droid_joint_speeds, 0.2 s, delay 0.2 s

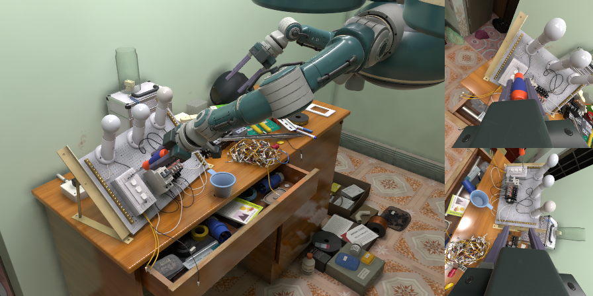R joints 53 8 -57 88 -137 64 128, 439 96 431, 44 57 -69, 75 19 63, 42. L joints 9 82 -44 90 -154 15 -75, 399 466 341, 74 13 -66, 55 -68 49, 25. Torso joints 684. Camera -317 1025 909, 56 -65 -51, -75 -66 0

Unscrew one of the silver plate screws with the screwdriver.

[0.00, 0.00, 0.00, 0.00, 0.00, 0.00, 0.00, 0.47, 0.46, 0.02, -0.48, 0.01, -0.03, 0.04, -2.11, 1.00, 0.000]
